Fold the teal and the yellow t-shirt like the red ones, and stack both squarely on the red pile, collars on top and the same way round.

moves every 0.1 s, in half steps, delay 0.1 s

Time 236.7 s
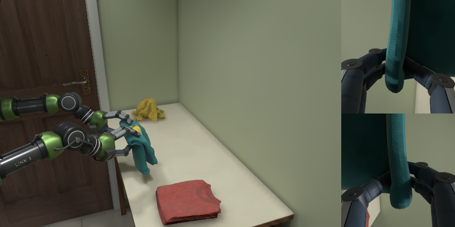C524 R464614453573510568508401507004t500492643i512513646m488513646e366587353 L455614480599510491490600500004t500508643i512487646m488488647e317585469

R507496495 L507494495
R509492493500502500500 L509492493
R514490490 L514490490
R518488486 L518490486502502500500
R523484483 L525486483
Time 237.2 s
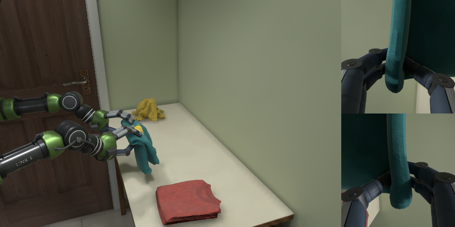C524 R466613452573510567508401507004t500492643i512513646m488513646e366587354 L457612479599510491490600500004t500508643i512488646m488488647e318585469

R527482479500502500500 L529486480
R534482476 L536482477500502500500
R538484475 L538484475
R540484473500504498500 L542484473500504500500
R540486471 L542486473
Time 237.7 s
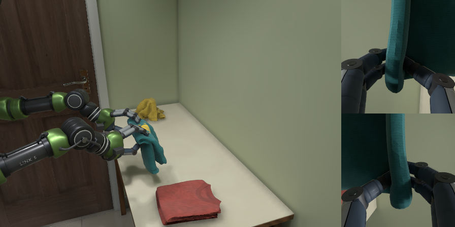C524 R474609447574510567508401507004t500492643i512513646m488513646e366587357 L465609474599510490490599501004t500508643i512488646m488488647e325587472

R541490469 L544488472500504500500
R543492470498502500500 L545492470
R543494468500504500500 L545496470
R543496468 L545496468500502500500
R543498466 L545496468
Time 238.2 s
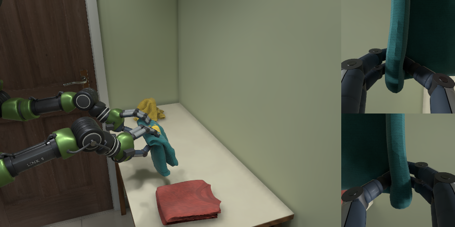C524 R483608441575510565508401507004t500492643i512513646m488513646e368588361 L475608468599510488490599501004t500508643i512487646m488488647e334589474

R543496468500502500500 L545496468500504500500
R543496466 L545496468
R543496466498504500500 L545496468
R543498468 L545496468500502500500
R545496468 L545496468500502500500
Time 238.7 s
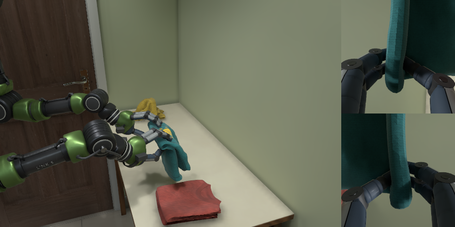C524 R493607433576511564508401507004t500492643i512513646m488513646e372589365 L485607461598510486490599501004t500508643i512487646m488488647e345589474

R545496468500502500500 L545498468
R545498468 L547498470500502500500
R545498470500502500500 L546498472500502500500
R544498472500504500500 L546496472
R546496474 L546496474500502500500
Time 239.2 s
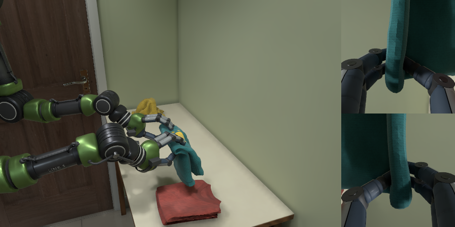C524 R503607427577511563508401507004t500492643i512513646m488513646e378589369 L496607455598510485490599502004t500508643i512487646m488488647e356589473

R546498476 L547498478500502500500
R547498478500502500500 L547498480502504500500
R547500480 L549498481
R553498483 L553498483
R557498484500502500500 L559500484
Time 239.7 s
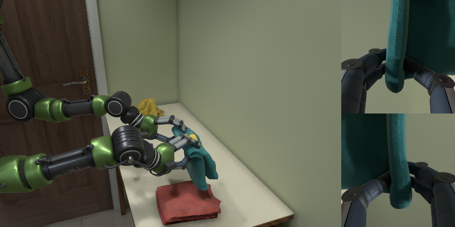C524 R514607422578511561509401507004t500492643i512513646m488513646e387589371 L507607450598510483490599502004t500508643i512488646m488488647e367587471

R561500484 L562500486
R564502487 L566502487500502500500
R564504489500502500500 L564504489
R562504490 L562504490
R554506491 L555506493
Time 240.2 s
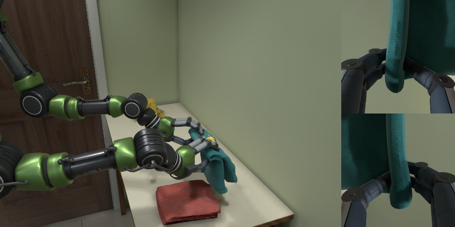C524 R528608419579511561509401506004t500492643i512513646m488513646e399588372 L521608447598510482490599503004t500508643i512488646m488488647e381582469

R545506492 L547506494
R533508494500502498500 L535508497500502500500
R522510499 L523508497
R510516501 L510516499
R504524503 L504522501
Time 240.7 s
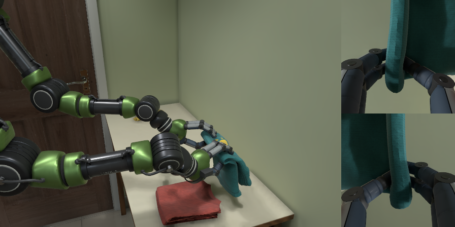C524 R537610417579510560508401506004t500492643i512513646m488513646e408585373 L531610445598510481490599503004t500508643i512488646m488488647e392577468

R500528502 L500530502
R498530500 L500530502
R498528500 L498530502
R498524500 L498524502
R498516502 L498518502
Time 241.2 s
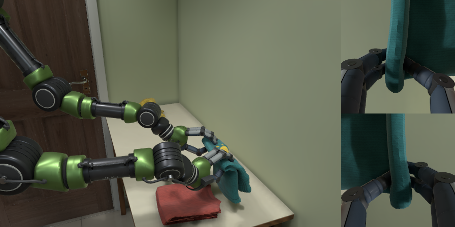C524 R538617417579510560508401506004t500492643i512513646m488513646e409585373 L531617445598511481490599503004t500508643i512488646m488488647e394576467

R498508502 L498510502
hold
hold
hold
hold
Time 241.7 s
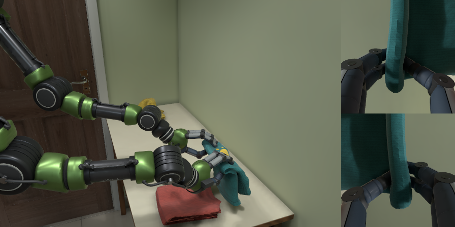C524 R538619417579510560508401506004t500492643i512513646m488513646e410585373 L531619446598511481490599503004t500508643i512488646m488488647e395576467

hold
hold
L496496501
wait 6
R496500501 L496500501
R494502501 L494502501
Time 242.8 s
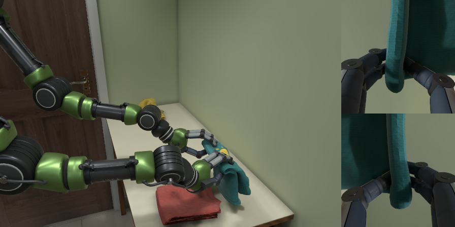C524 R538619417579510560508401506004t500492643i512513646m488513646e410585373 L531619446598511481490599503004t500508643i512488646m488488647e395576467

R492506501 L492506501
R490510501 L490510499
R486516498 L486516498498500500500
R480518497 L480520497
R476520495 L476520497
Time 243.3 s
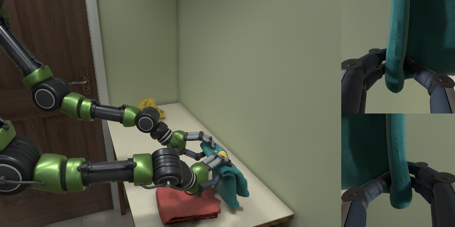C524 R536621417579510560508401506004t500492643i512513646m488513646e409585373 L530621445598511481490599502004t500508643i512488646m488488647e394576467

R473520494500500502500 L472518496
R469518494 L469518494
R467516493498500502500 L467518493
R463514493 L465514493500500502500
R463514493 L463514493
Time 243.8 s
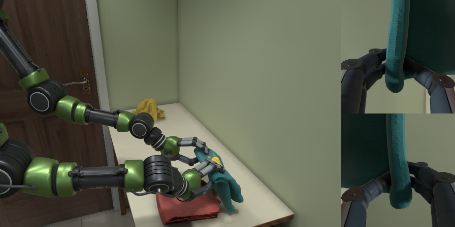C524 R530626416579512560509401507004t500492643i512513646m488513646e404587373 L524626444598511481490599502004t500508643i512488646m488488647e389579467

R463514493 L463512493
R465516493500500502500 L463516493500500502500
R465516493498500502500 L465516493502500502500
R467516493497500504500 L467518493502500502500
R467518493 L467518493501500504500
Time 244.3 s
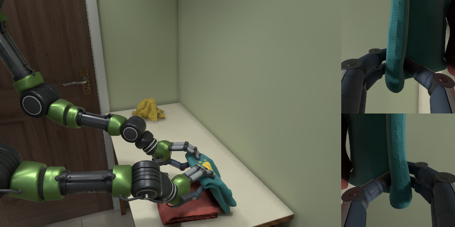C524 R523629414579513560510401508004t500492643i512513646m488513646e397588372 L516629442597513481488599502004t500508643i512488646m488488647e382582468

R467518493497500504500 L467518493
R469518494 L467518493501500504500
R467520493497500504500 L467520493501500504500
R469520494497500504500 L467520493
R467520493497500504500 L469520494499500504500
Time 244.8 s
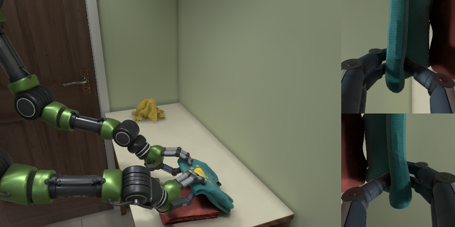C524 R516634413579516559513401510004t500492643i512513646m488513646e391589371 L510634441597516481484599503004t500509643i512488646m488488647e377584468

R467520493497500504500 L469520494501500504500
R469518494495500503500t500507497 L466520495501500506500
R469520494495500505500 L467518493501500506500
R469520494 L469518494501500506500
R471518494497500504500 L471518494501500506500
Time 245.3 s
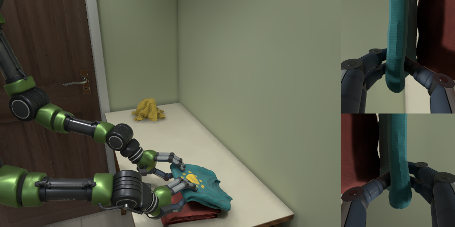C524 R510639411578521559516402512004t500492643i512513646m488513646e386589370 L503639439596520482480598504004t500509643i512488646m488488647e372586468

R473516494497500504500 L475516494
R476512497497500504500 L476514497501500504500
R482510498497500504500 L480512497
R486508498 L486508498500500502500
R490504499 L490504499
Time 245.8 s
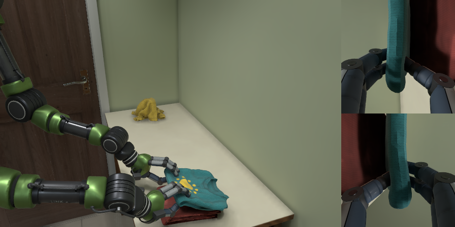C524 R505642410578524558519403514004t500492643i512513646m488513646e382589370 L498642438595524482477597504004t500509643i512488646m488488647e369586468

hold
hold
L498498500
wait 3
R496500499498500500500 L496500499500500502500
R492502499498500502500 L494502501502500502500
R488506500497500504500 L490504501501500504500
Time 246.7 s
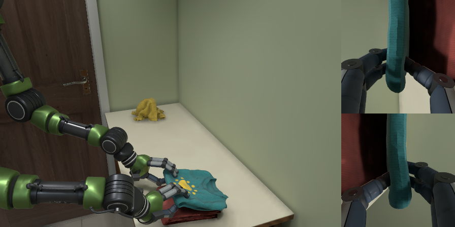C524 R504643410577524558520403515004t500492643i512513646m488513646e381589370 L497643438595524482476597504004t500509643i512488646m488488647e368587469

R488506500497500504500 L488504500501500504500
R488506500495500503500 L488506500501500506500
R488506500495500503500 L488506500
R486506500495500503500 L488506500501500506500
R486506500497498506500 L486506500501500506500
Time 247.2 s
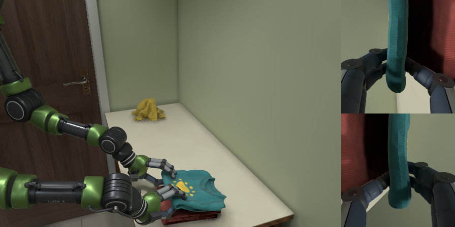C524 R502644410577528558522404517004t500492643i512513646m488513646e380589369 L496644438594528482473596505004t500509643i512488646m488488647e368587469

R486508498495498505500 L486508498501500506500
R488508498495500505500 L486508498501500506500
R488508498495500505500 L488508498503500506500
R488506500497500506500 L488506500503500506500
R488506498495500505500 L488508500501500508500
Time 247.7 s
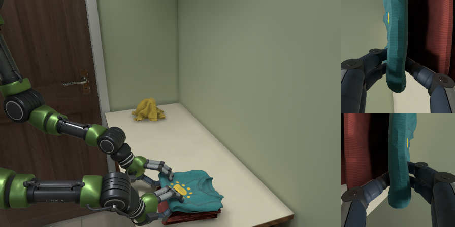C524 R499646409575533557526406520004t500492643i512513646m488513646e379589369 L493646438593532482468595506004t500509643i512488646m488488646e367587469

R490506499495500505500 L488508500501500508500
R492506499 L490508501501500506500
R494504501497500504500 L492506499501500504500
hold
R496502499t500504499i500494498m500494498
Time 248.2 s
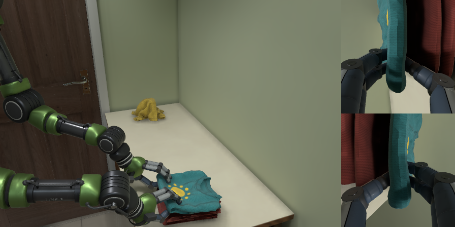C524 R498648409574537556529407523004t500492643i512513646m488513646e379589369 L491648437591537483463593507004t500509643i512488646m488488647e367587469

R498500500t500501500i500497499m500497499
Rt500500501
Rt500502500i500496499m500496499
Rt500504498i500495498m500495498
Ri500494498m500494498
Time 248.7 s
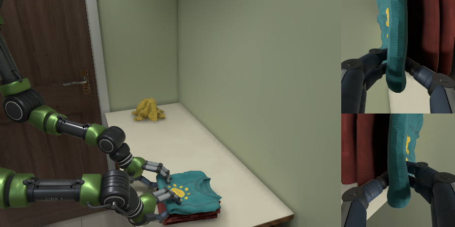C524 R498648409574538556530407523005t500491644i512513646m488513646e379589369 L491648437591538483463593507004t500509643i512488646m488488647e367587468

hold
Rt500504499
R498496500 L500496502t500494498i500507497m500507497
R498494502t500503499i500495498m500495498 L500494502t500503500i500501499m500500499
R500490502t500501500i500497499m500497499 L500492502t500508502i500497500m500497500
R500490502t500495501i500501500m500502500 L500492502t500509502i500496500m500496500
R500490500t500489502i500507501m500507501 L498492502t500512502i500491501m500492501
R498490500t500492502i500505501m500504501 L498492502i500495500m500495500
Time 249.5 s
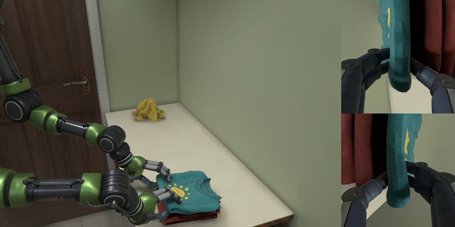C524 R498647409574538556530407523006t500490644i512513646m488513646e379589369 L491647437591538483463593507012t500514645i512486646m488486646e367587469

R498490500t500489500i500509500m500509500 L498492502t500513500i500493500m500493500
R498492500t500496500i500504500m500504500 L498492502i500497500m500497500
R500492500t500492500i500508500m500508500 L498492502t500512500i500494500m500494500
R500492500t500497500i500504500m500504500 L498494502t500510500i500495500m500495500
R498490498t500493500i500507500m500507500 L497494504t500511500i500494500m500493500
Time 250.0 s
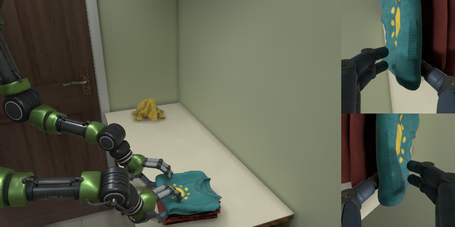C524 R498646409574538556530407523028t500477646i512522647m488522647e379589369 L491645438591538483463593507033t500528645i512477647m488478647e366587469

R498492498 L495496503
R499494494 L495498505m500497500
R499496492t500498500i500502500m500502500 L493498509t500503500i500498500
R498498486 L490500513i500499500
R498498482 L489500519t500501501
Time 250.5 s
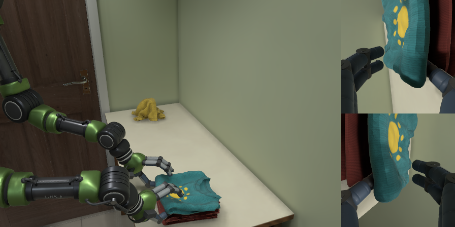C524 R498645408574538556530407523042t500470646i512529647m488529647e378589369 L491645439591538483463593507047t500535645i512471647m488471647e366587469

R497498477 L487500522t500500501
R498498473i500501500m500501500 L484498526t500501501i500501500m500501500
R496498471 L482498526t500495499i500505499m500505499
R494498471 L482496526t500491498i500508498m500508498
R494498471 L483496524t500489497i500508498m500508498
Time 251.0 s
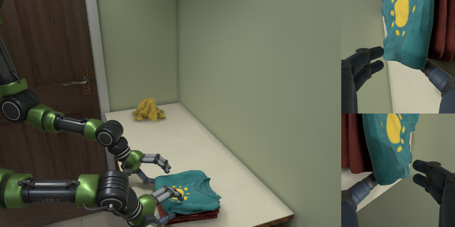C524 R498645403574538556530407523043t500470646i512530647m488530647e378589369 L488645443591538483463593507045t500534646i512472646m488472647e362588471

R494498471 L483496524t500500501i500495501m500495501
R492496473 L481496522
R487494474500502502500 L477496519500500502500
R483492475499502504500 L473494517
R481492475497500504500 L473490517499500504500t500501500i500499500m500499500
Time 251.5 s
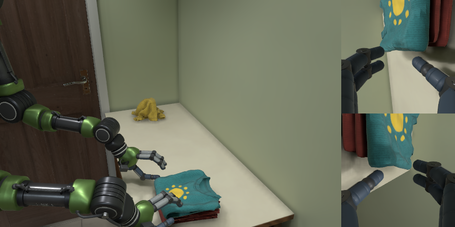C524 R496644397574538556530407523043t500470646i512530647m488530647e376589370 L485644448591538483463592507042t500530646i512471647m488471647e357589472

R479490475 L470490516
R479490475498500502500 L470490514501500504500
R484492484 L479492509
L487496504
hold
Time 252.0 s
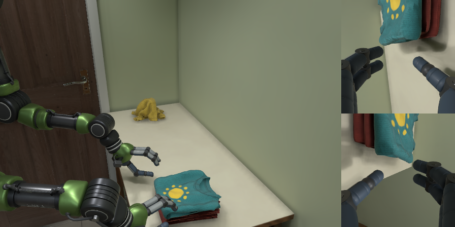C524 R493643392573540555532408524043t500470646i512530647m488530647e373589370 L479643451590541483460591508044t500531646i512470647m488470647e352589473

hold
hold
R498498500
Rt500499500 L498498500
R498496500 L498496500498498500500
R498492500500502502500t500498500i500501500m500501500 L498494500
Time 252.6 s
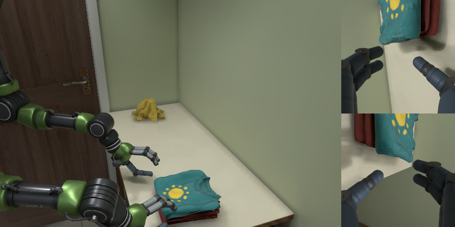C524 R492642391573540555532408524044t500469646i512530647m488530647e372589370 L478642451590541483460591508044t500531646i512470647m488470647e351589473

R500488502501506504500 L496490501496494501500
R497482504503510508500t500498500i500503500m500503500 L496486501494490503500
R499476506505514511500t500498500 L494482503491486507500
R499470506504516513500t500496500i500504500m500504500 L492476503489482509500
R501464506506520515500t500497500 L492472503485478508500
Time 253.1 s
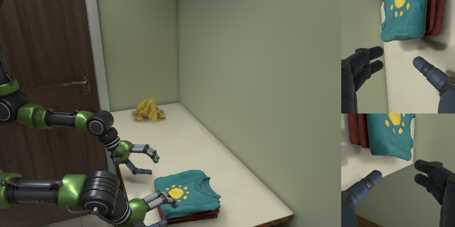C524 R492639392574543551538410520049t500467646i512532647m488532647e372589370 L478640452590543487457590501044t500531646i512470647m488470647e351589474

R501458508508522517500t500496500i500504500m500504500 L492468503483474510500
R503454510509526519500t500497500i500504500m500504500 L491464505480472511500
R504452513509528521500t500496500i500504500m500504500 L491462505480470513500
R504454515511530524500t500496500i500504500m500504500 L493462507478468513500
R506456515511530524500t500496500i500504500m500504500 L495464507478466513500
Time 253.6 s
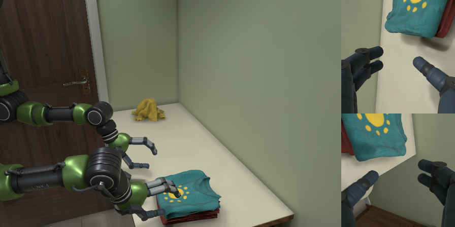C524 R493630394576551540553416507059t500461646i512538647m488537647e374589369 L476633453587549499452585479044t500531646i512470647m488470647e351589473

R506460517511530524500t500496500i500505500m500505500 L495468507478466513500
R508466517511530524500t500496500 L495470507478468513500
R508472517511530524500t500496500i500504500m500504500 L495474509478468513500
R510474517511530524500t500496500i500504500m500504500 L497476510478468513500
R509476519509530521500t500496500i500504500m500504500 L498478512478466515500
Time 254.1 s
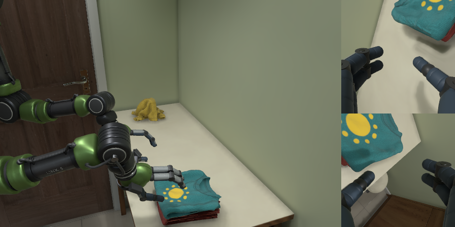C524 R495623397573562527567427486071t500455646i512543647m488543647e381589369 L475627455580559511452574454044t500531646i512470647m488470647e354589473

R511478520509530523500t500496500i500504500m500504500 L501478510478466515500
R513480520509530523500t500496500i500504500m500504500 L500478512478466513500
R515480522511530524500t500496500i500504500m500504500 L500480512478468513500
R515482524511532524500t500496500i500504500m500504500 L500480512478468513500
R517482525511532524500t500496500i500504500m500504500 L500480512478466513500
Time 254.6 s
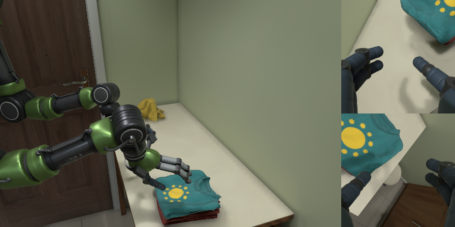C524 R498619401566573515573441465083t500449646i512549647m488549647e390589371 L476623458570569519460560431044t500531646i512470647m488470647e359588472

R519482525511530524500t500497500i500504500m500504500 L502480512478466513500
R519482525511530524500t500496500i500504500m500505500 L504480515478466513500
R521482527511530524500i500504500 L504482515478468515500
R522484527511530524500t500496500i500504500m500504500 L506482517478468513500
R524484530511530524500t500497500 L504484517478468513500
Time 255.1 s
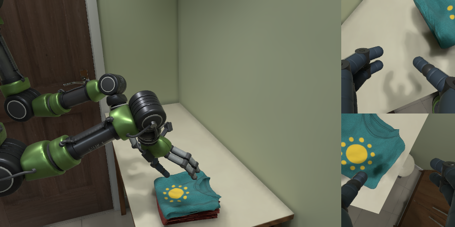C524 R503616406555583507571458443094t500444646i512555647m488555647e402587374 L476619461556580523474543414044t500531646i512470647m488470647e365587472

R524486530509530521500t500495500i500504500m500504500 L506484517478466513500
R526486530509530521500 L506486517476466513500
R526488532511530522500t500496500i500505500m500505500 L508486517478466513500
R528488532511532524500t500497500 L509488519478468513500
R528488532511532524500t500496500i500505500m500504500 L509488519478468515500
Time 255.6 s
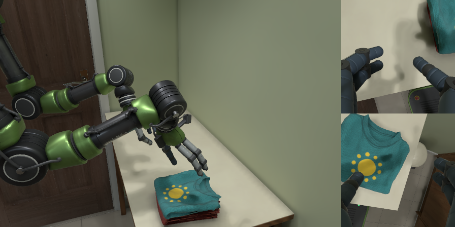C524 R508614413540591503562475425105t500438646i512560647m488560647e415583378 L478616464542588521494526404044t500531646i512470647m488470647e371586473

R530490532511530524500 L509490519478466515500
R532492535511530522500t500496500i500504500m500504500 L509490519478466513500
R530492534509528521500 L511492520478468511500
R528494532509526519500t500497500i500502500m500503500 L509494519480472511500
R524494528508522517500 L510494517483476510500
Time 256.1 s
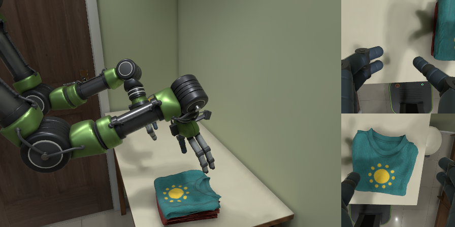C524 R515612420524597502546491412116t500433646i512566647m488566647e427577381 L480615468528595514516510402044t500531646i512470647m488470647e378584475

R521496525508520515500i500501500m500502500 L508496515487478508500
R517496521506516513500 L507496511489482507500
R514496516505514509500 L505498509491486507500
R509498509503510506500 L501498506493490505500
R505498507 L499498504496494501500
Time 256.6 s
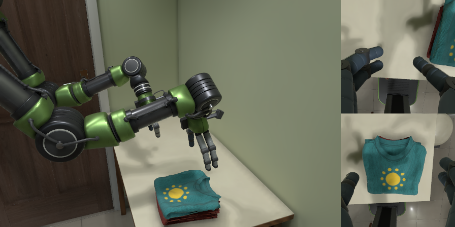C524 R519612425514599504534499406119t500431646i512567647m488568647e435572384 L482614471520598508530502405044t500531646i512470647m488470647e382582477

L498498502498496500500
hold
R498498500500500500500
R498498500
hold
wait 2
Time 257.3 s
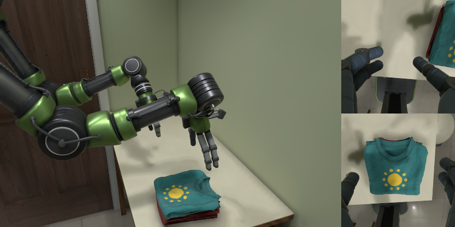C524 R520612426513599505532500405120t500431646i512567647m488568647e436571384 L482614472520598507532501405044t500531646i512470647m488470647e382582477

R494498501m500499500 L497498504t500501500i500499500m500499500
R489498505502500500500t500502500i500498500m500497500 L499498508t500504500i500496500m500496500
R483498510504498499500t500503501m500498501 L500498518502502502500
R476498515506496499500t500503500i500498500m500498500 L498498526t500503500
R467498522508494497500t500501500i500499500m500500499 L499496538501502504500t500506500i500494500m500494500
R460498527508494497500t500504501i500497501m500496501 L500496544501502504500t500504500i500496500m500496500
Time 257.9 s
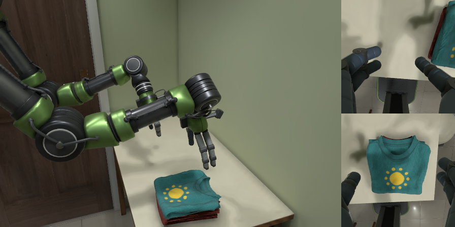C524 R518612427513599507533502406115t500434646i512565647m488566647e434572384 L482614474519598508531501405051t500534646i512467647m488467647e383582478

R456500528510494497500t500504500i500496500m500496500 L501494551503504505500t500508500i500491500m500491500
R455498530510494497500t500503499i500492499m500495499 L501494553503504505500t500503500i500496500m500496500
R453500530510492497500t500502499i500497499m500498499 L499496552503502506500t500509500i500490500m500490500
R455498530510492497500t500503499i500497499m500497499 L501496553503502506500t500504500i500496500m500496500
R454500528512492498500t500505500i500495500m500495500 L501496551503502505500t500511500i500490500m500490500
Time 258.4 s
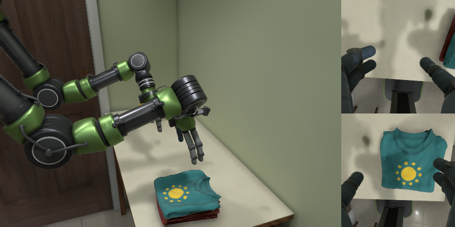C524 R509612433515598515538508408104t500438646i512558647m488560647e427577384 L483614485515598509529504404067t500543646i512458647m488458647e386580482

R456498528512492498500t500505500m500491500 L499496552505504505500t500504500i500496500m500496500
R453498530512492498500t500505500i500494500m500495500 L499494550503504505500t500511500i500489500m500489500
R453500530510494497500t500505500i500495500m500495500 L499494552503504506500t500504500i500495500m500495500
R455500530510494497500t500505500i500495500m500495500 L501494551503502506500t500511500i500489500m500489500
R456500528510492497500t500505500i500495500m500495500 L501494553505502505500t500505500i500495500m500495500
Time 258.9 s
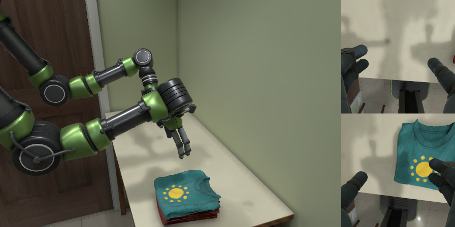C524 R500612440516596524543515411090t500446645i512552646m488553646e419581383 L483613496512599511527508404091t500555646i512447647m488447647e390578486

R455498530512492498500t500505500i500495500m500495500 L501496551503502505500t500511499i500489499m500489499
R454500528512492498500t500505500i500495500m500495500 L499496552503504505500t500505499i500495499m500495499
R454498528513494496500t500505500i500495500m500495500 L499496552503504505500t500510500i500490500m500490500
R456500528511494495500t500505500i500495500m500495500 L499496550503502505500t500504500i500496500m500496500
R460498525508494497500t500505500i500495500m500495500 L500494544503502505500t500508500i500492500m500492500
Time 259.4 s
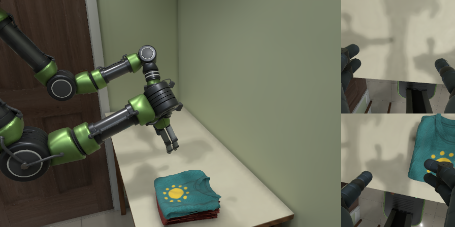C524 R490612447516593533549521415075t500453645i512545646m488545646e412584382 L483613508508599513524511404115t500566645i512435647m488435647e394575490

R467500520508494499500t500505500i500495500m500495500 L499496536503502505500t500504500i500496500m500496500
R476500513t500501500i500499500m500499500 L500496526t500505500i500495500m500495500
R484500510504496499500t500504500i500497500m500497500 L500498516
R491498505t500503500i500498500
Rt500505500i500496500m500496500
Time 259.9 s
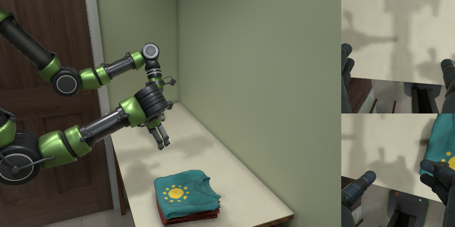C524 R484612451516591538552525418065t500458645i512540646m488540646e407585381 L484612515505599515523513404126t500575646i512426647m488426647e397572494

Rt500501500i500499500m500499500
hold
Ri500501500
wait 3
R498500498 L498500498
hold
hold
L498498498 B501502500
B503509502
